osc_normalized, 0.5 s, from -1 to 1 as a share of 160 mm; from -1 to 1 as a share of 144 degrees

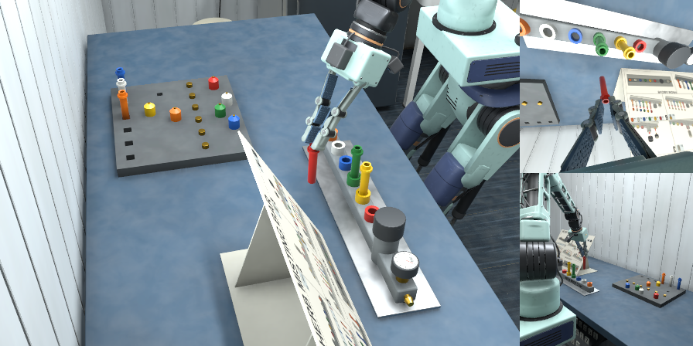R 515 419 175, 46 20 -86, -40 92 0, 15. Base. Camera 794 1314 834, -15 -77 -62, -98 20 -1

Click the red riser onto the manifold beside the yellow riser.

[-0.505, 0.480, 0.005, -0.001, 0.002, 0.040, 1.00, 0.000, 0.000, 0.000]
